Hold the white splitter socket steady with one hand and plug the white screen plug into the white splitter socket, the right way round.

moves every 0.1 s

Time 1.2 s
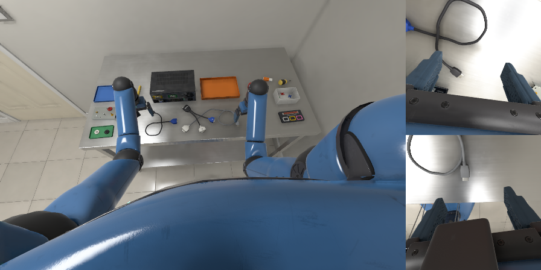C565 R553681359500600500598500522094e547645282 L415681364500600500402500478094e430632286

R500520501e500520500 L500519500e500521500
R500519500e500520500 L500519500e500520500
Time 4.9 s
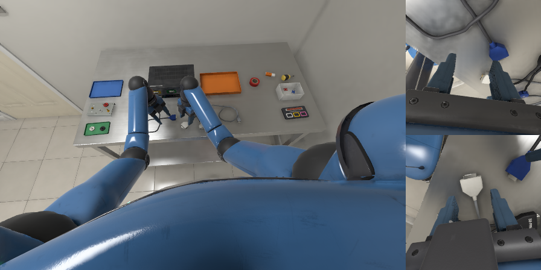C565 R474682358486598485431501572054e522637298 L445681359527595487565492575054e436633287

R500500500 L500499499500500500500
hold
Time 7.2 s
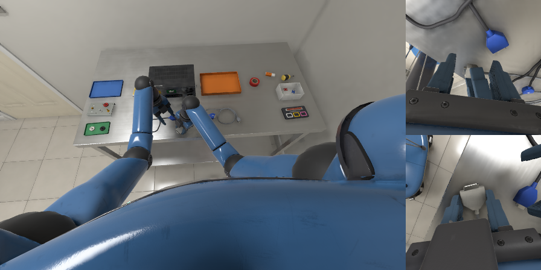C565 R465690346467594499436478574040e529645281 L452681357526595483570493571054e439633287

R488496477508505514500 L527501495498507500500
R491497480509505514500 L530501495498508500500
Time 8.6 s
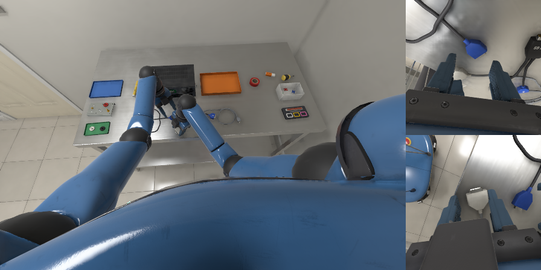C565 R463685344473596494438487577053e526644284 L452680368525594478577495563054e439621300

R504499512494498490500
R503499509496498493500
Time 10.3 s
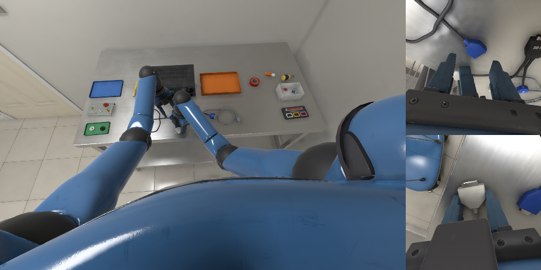C565 R465693348484598486435500576038e521640291 L452680368524595478577495563054e439621301

hold
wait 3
R499498497502500503500 L507501497500502500500
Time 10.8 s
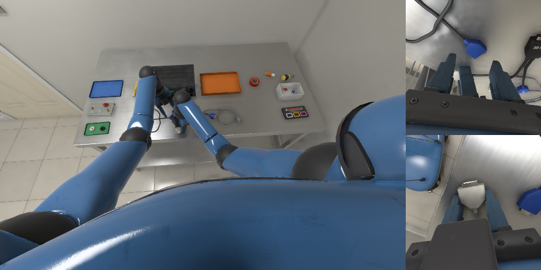C565 R465693348484598486435500576038e521640291 L452680368524595478577495563054e439621301

R497496495505500507500 L515501495499503500500
R495495492508501510500 L521500493499503501500
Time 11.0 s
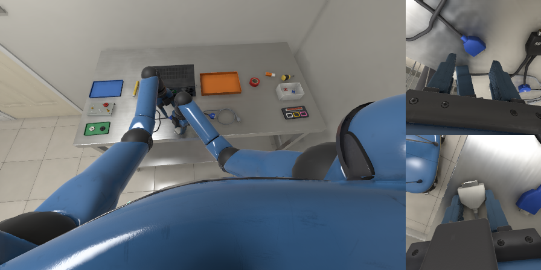C565 R464692347480597490435495576038e523642288 L455680367524594477579495561054e441622300

R494495490509501512500 L523500492499504501500
R495495490509500513500 L525501490499505500500
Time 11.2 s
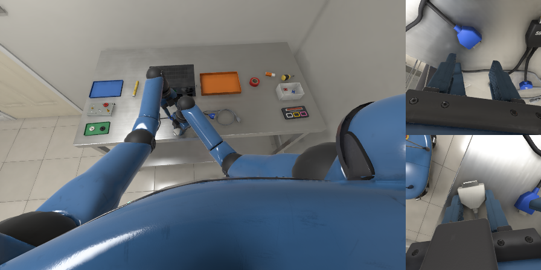C565 R463691345471596497437484576038e527644283 L460680365522594476581496559054e443622299

R495495491510500513500 L526502490499505500500
R496496492510501513500 L527502490499505500500
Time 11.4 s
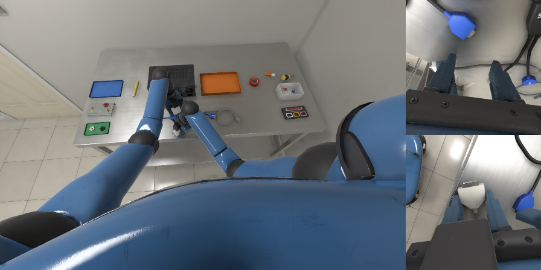C565 R462690343462592504439472574038e531647277 L465681363521594474583497556054e446623298

R497496492510502513500 L528501490499505500500
R498496493510502513500 L528501490499505500500
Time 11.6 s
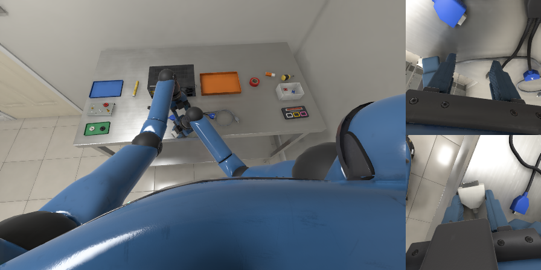C565 R461689342456589509442463573038e536648271 L470681361520594473584497554054e449624297

R498496493510501513500 L529501490498505500500
R499496495509501513500 L528501490498505501500
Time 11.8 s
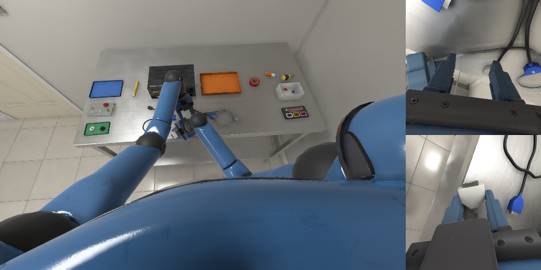C565 R461688340446582518448450569038e540649265 L478682358519594471587498549054e452624297

R500496496509502513500 L527501491499505501500
R501497496506502511500 L525501491499504500500
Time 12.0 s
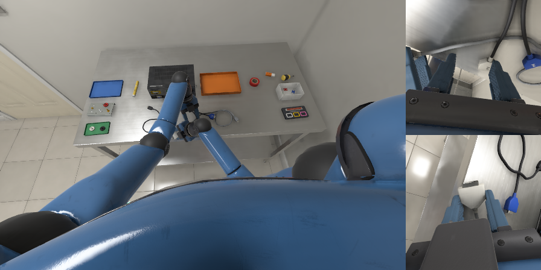C565 R461687339440577523453443567038e544650260 L482682357517594470588499547054e455623297

R502498496503501508500 L522501492499504500500
R501499497 L520501493499504500500
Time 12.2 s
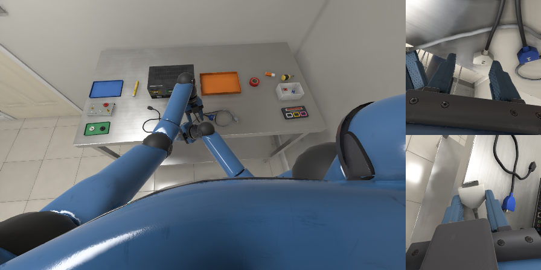C565 R461687338434570527459436565038e546650257 L489682355516593468590500543054e458623297

L517500494500503500500
L509500496
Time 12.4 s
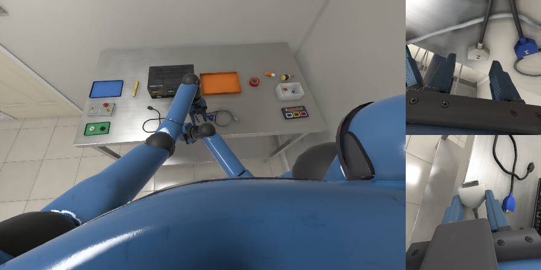C565 R461687338433569527460436565038e546650257 L493682353515593467591500541054e460622296

hold
L500500500
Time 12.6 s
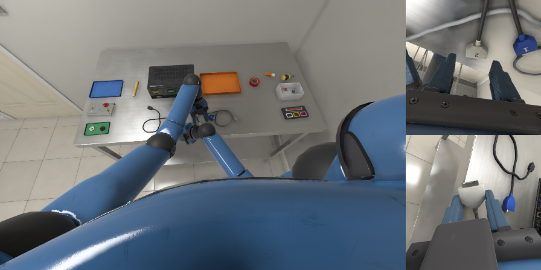C565 R461687338433569527460436565038e546650257 L494682353514593468591500541054e460623296

hold
L500501500
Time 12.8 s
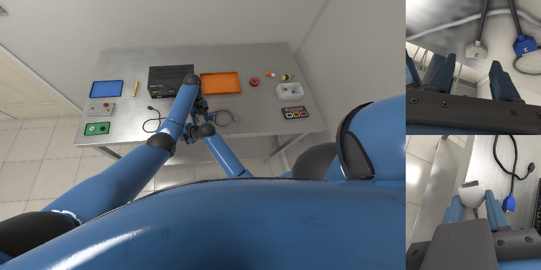C565 R461687338433570527460436565038e546650257 L494682353515593468591500541054e460623296

L502505499501497500500
L504511497503493501500
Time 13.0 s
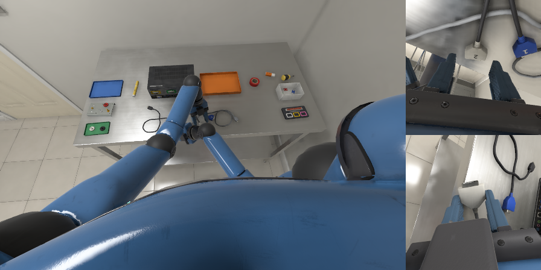C565 R461687338433570527460436565038e546650257 L494684353516594469590500544054e460623295

L504517497504493501500
L502519499503495501500
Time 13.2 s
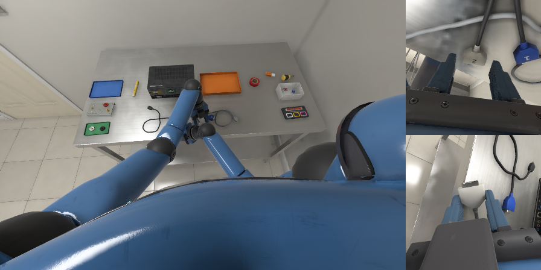C565 R461687338433570527459436565038e546650257 L495687352516595472588499548054e460626293

L501514500
L501508500500499500460
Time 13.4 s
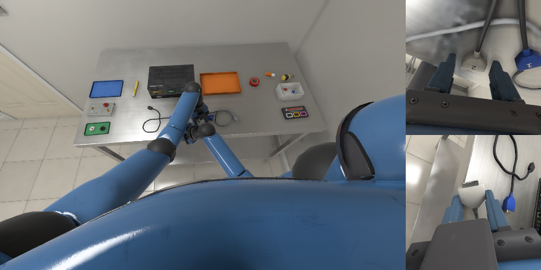C565 R461687338433570527459436565038e546650257 L495691352516595473587499549054e460626293

L500503500500500500460
L500501500501500500460
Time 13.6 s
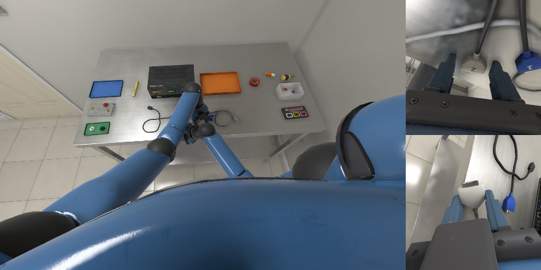C565 R461687338433570527459436565038e546650257 L495692352516595473587499549052e460626293

hold
L500500500500500500460
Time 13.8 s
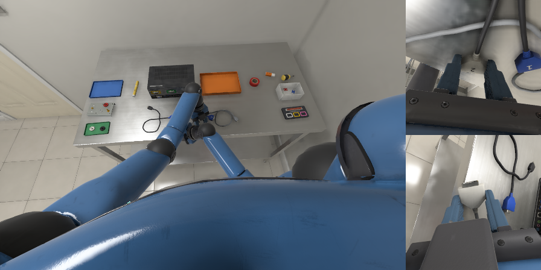C565 R461687338433570527459436565038e546650257 L495692352516595474587499550038e460626292

L500500500500500500490
L500500500500500500490
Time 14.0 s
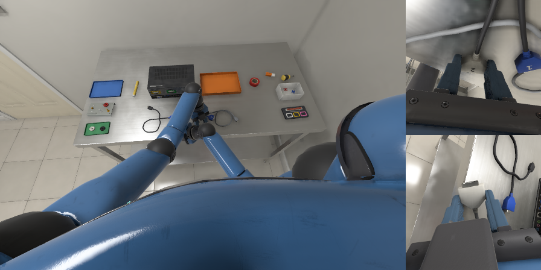C565 R461687338433570527459436565038e546650257 L495692352516595474587499550038e460626293

L500500500500500500490
hold
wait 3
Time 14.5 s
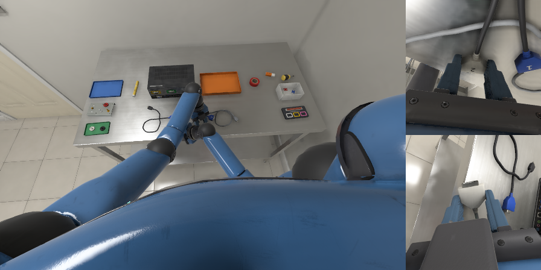C565 R461687338433570527459436565038e546650257 L495692352516595474587499550038e460626293

R505498501499504499500 L500495500500499500500
R511498501498509498500 L501489501
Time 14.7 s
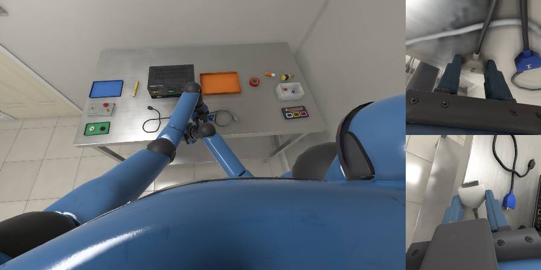C565 R463686338435570529462437568038e547650256 L495690352517595474586499550038e460626292

R517499501496513496500 L502487501499498500500
R520500501494515495500 L502487501499497500500
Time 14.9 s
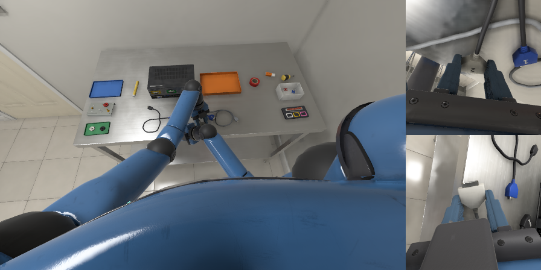C565 R467686338441574533467441574038e548650255 L496687353517595473586499552038e460626293

R522501501493517495500 L502489502499497500500
R522502501493517495500 L502491502499498500500
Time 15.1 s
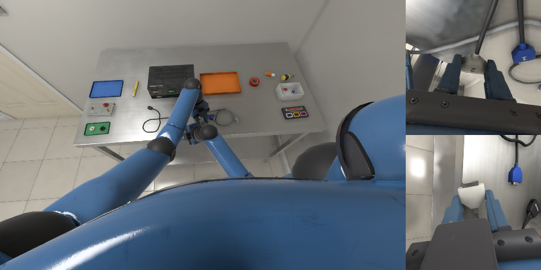C565 R472687339448578536475446580038e549650254 L496685353518595473585499553038e460625293

R522502501493517495500 L503494502500498500500
R522502501493517496500 L503498502500497500500
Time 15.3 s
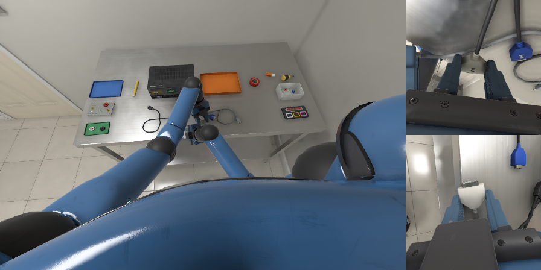C565 R476687339455581538484451586038e549649253 L497684354518595473584499555038e460625293

R522502500493516496500 L502500501500497500500
R523502500492516497500 L502499502500497500500
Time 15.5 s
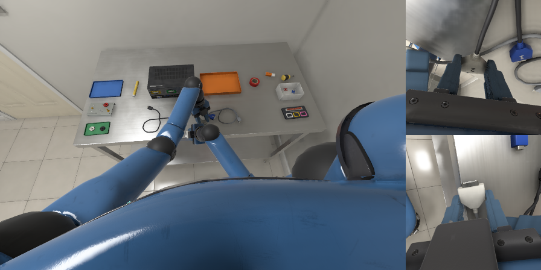C565 R481688339462584538494457590038e550649252 L497684354519595474582500557038e460625294

R523502500492517497500 L502500502500497500500
R522501500492517497500 L502500502499497499500
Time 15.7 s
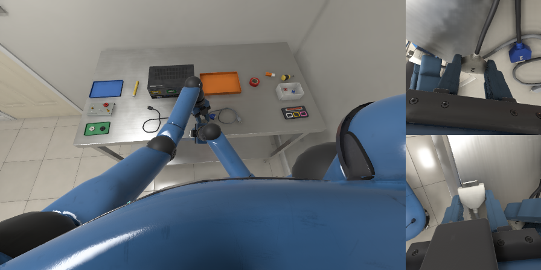C565 R486688339468587537505462592038e550649252 L498684354520594474581500559038e461624294

R522502499492517498500 L502500501
R522502499492516498500 L502499502500498500500
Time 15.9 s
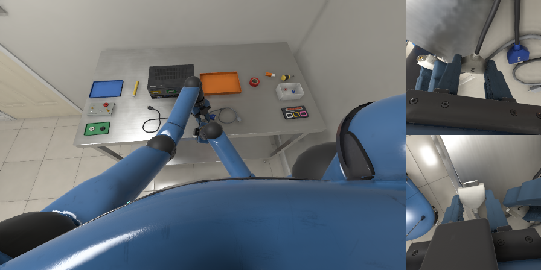C565 R491689338474590535516468593038e549649252 L498684355521594473580500560038e461624295

R522502499491516499500 L502499502500497500500
R522502499491517499500 L502499501500497500500
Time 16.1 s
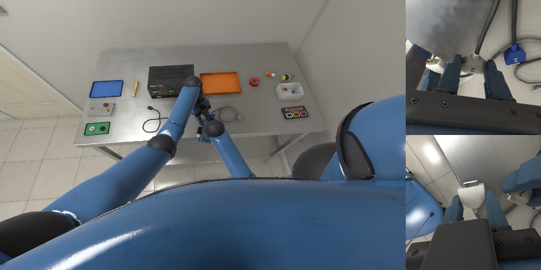C565 R495689338477592533524473593038e549649252 L499684355521594474579500561038e461624295

R522502499492517500500 L502500501500497500500
R522501500492517500500 L502500501500497500500
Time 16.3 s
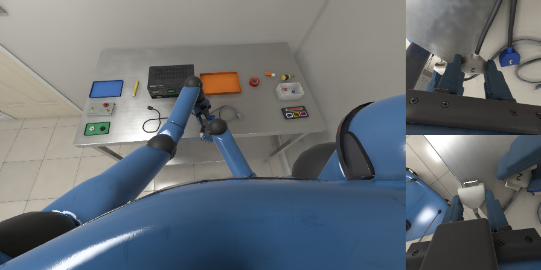C565 R501690338482594529539480590038e549649252 L499684355522594474577500563038e461624295

R521502501491516500500 L502499502499497500500
R520502504491516501500 L502499502499497499500
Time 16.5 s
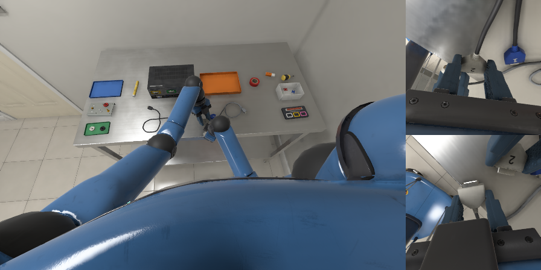C565 R504690338485595525548485587038e548650253 L500684356522594474576500565038e461623296

R519502507492517502500 L502500502
R517502510492516502500 L502500501500498500500
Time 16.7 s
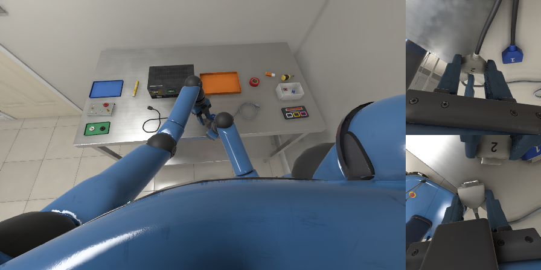C565 R510691340486597520561492579038e547650255 L500684356524594474575500566038e461623296

R513499512493514502500 L502502501500497500500
R509495511494512503500 L502505501499497500500
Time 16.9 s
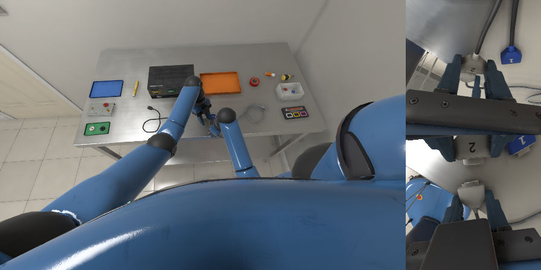C565 R512691342486598517567497574038e545650258 L500685356524594474574500568038e461622296

R504492508496508502500 L501506501499498500500
R499492505 L501506501500498500500
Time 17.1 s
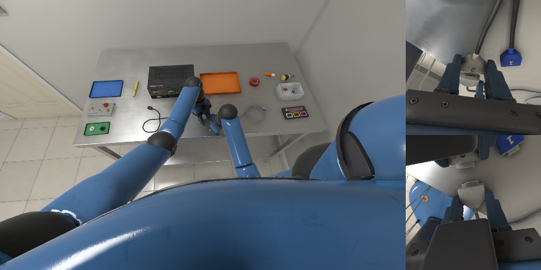C565 R513689344485598515572500569038e544650261 L501687356524593474572501569038e461622297

R498495503
hold
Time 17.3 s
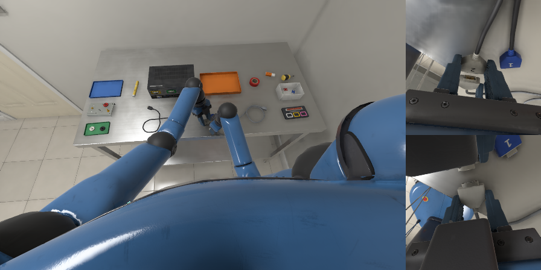C565 R512688345486598515572500569038e544650262 L501687357525593474572500570038e461622297

hold
L500500499
hold
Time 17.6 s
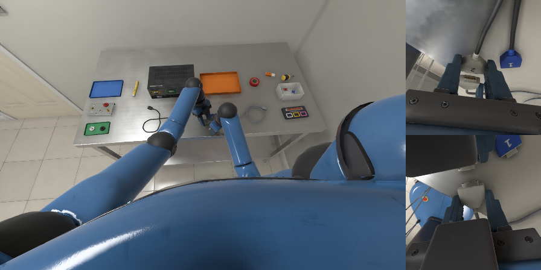C565 R512688345486598515572500569038e544650262 L501687357525593474572500570038e461622297

R497500501
R494500504 L500499500501500499500
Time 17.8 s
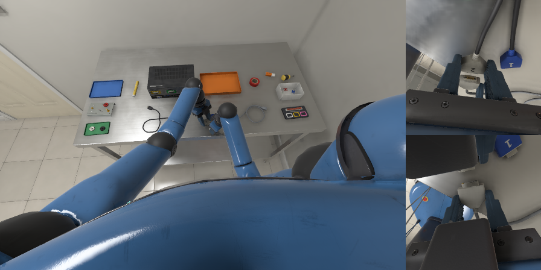C565 R512688345486598515572500569038e544650263 L501687357525593474572500570038e461622297

R493500506
R494500505500500501500
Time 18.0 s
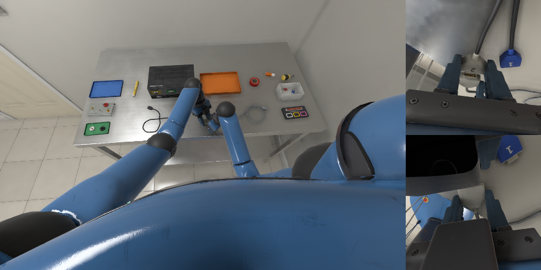C565 R510688347486598515572500569038e543649264 L501687357526593475572499570038e461622296

R496500504
R497499503
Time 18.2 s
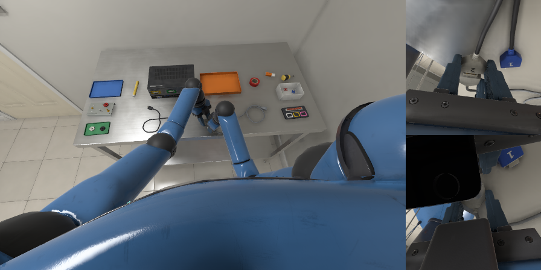C565 R510688348485598515572501569038e543649265 L501687357526593475572499570038e461622296

R498499502
R498499502 L501500499
